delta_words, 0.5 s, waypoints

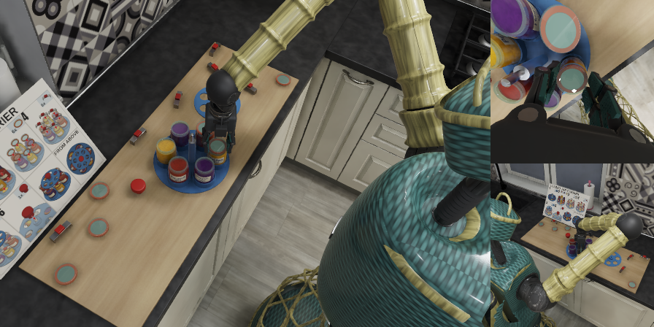R 33 1013 730, 0 100 0, 100 0 5, 51. Base. Camera 2036, 9 83 55, 99 -11 0

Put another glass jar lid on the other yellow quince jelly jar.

R right 1 up 5 away 1 open 13
